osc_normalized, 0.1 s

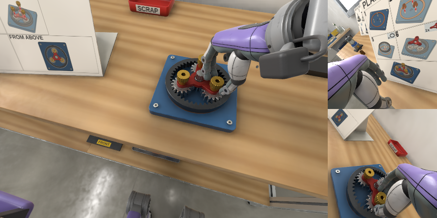R 411 -34 68, 1 -1 -100, 79 61 0, 30, tips 15 24 124, 24 69 125, 7 69 125, -10 40 65. L 291 538 113, 0 0 -100, -50 -86 0, 36, tips 15 -21 124, 24 -72 125, 6 -72 125, -10 -40 66. Base. Head 15 60. Camera 189 17 303, 49 13 -86, 26 -96 0

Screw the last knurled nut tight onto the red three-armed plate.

[0.000, 0.000, 0.000, -0.002, -0.008, 0.261, 0.37, 0.000, 0.000, 0.000, 0.000, 0.000, 0.000, 0.000, 0.000, 0.000, 0.000, -0.001, 0.007, 0.000, 0.000, 0.000, 0.000, 0.000, 0.000, 0.26, 0.000, 0.000, 0.000, 0.000, 0.000, 0.000, 0.000, 0.000, 0.000, 0.000, 0.000, 0.000, 0.000, 0.000, 0.000, 0.000, 0.000]
